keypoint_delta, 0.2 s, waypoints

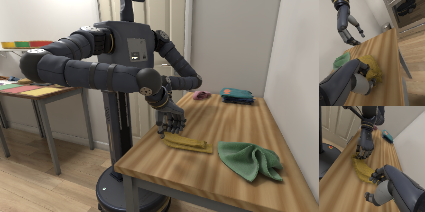R 20 284 552, 0 100 0, 59 0 80, 34, tips 15 22 124, 21 71 125, 4 72 125, -13 72 122, -28 74 109. L 21 357 730, 1 100 -8, -17 8 98, 0, tips 17 -45 120, 21 -61 125, 4 -59 124, -12 -58 122, -28 -60 109. Base. Camera 1172, -1 32 95, 100 2 0

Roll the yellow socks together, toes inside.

R501500500501501502496501495t500500500i500500500m500500500r500500500l500500500 L500503497503499495502500504t502479489i499519493m501508498r500503500l500503500 B500500499
